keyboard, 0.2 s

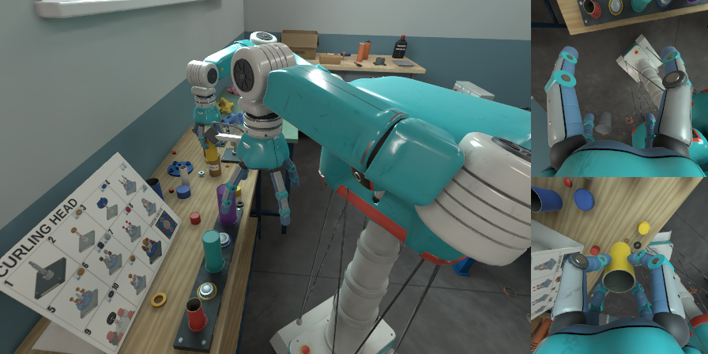R -173 416 795, 0 100 -1, 94 0 -33, 32, tips 0 -23 122, 23 0 122, 0 23 122, -23 0 122. L 0 307 387, 0 100 0, -52 0 86, 126, tips 0 73 123, 73 0 123, 0 -73 123, -73 0 123. Base. Camera 663, 1 57 82, 100 -2 0

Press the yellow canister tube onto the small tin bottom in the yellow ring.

R> s3 x15 B 1 0 0.2
